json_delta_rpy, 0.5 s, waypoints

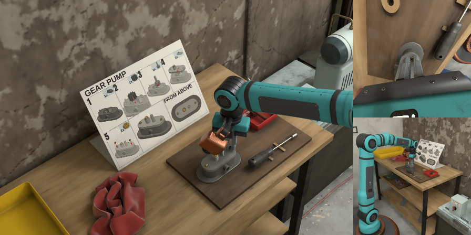R 686 -38 81, 0 0 -100, -97 -23 0, 9. Camera 241 895 1190, 42 -60 -69, -85 -52 -7

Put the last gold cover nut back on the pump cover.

{"arm": {"position": {"x": -0.5, "y": -0.2, "z": -1.2}, "rotation": {"roll": -0.5, "pitch": 0.0, "yaw": -71.3}, "grip": 0.00}}
